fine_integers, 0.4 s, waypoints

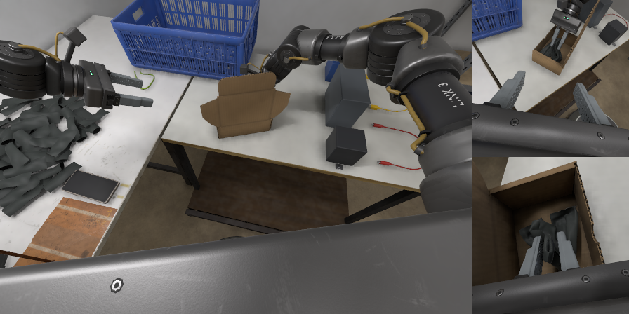R 628 -88 50, -9 59 -81, 100 7 -6, 22. L 534 183 243, 33 -74 -58, -91 -41 1, 75. Base. Camera 117 -8 576, 51 -6 -86, -12 -99 0
62792,-8808,5027,-17843,-18809,-5257,2245,53361,18293,24311,20365,-13038,10389,7455,0,0,0

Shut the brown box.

63050,-9235,6531,-17876,-18938,-5407,2245,47745,10107,21209,16721,-14456,10201,7455,0,1,1
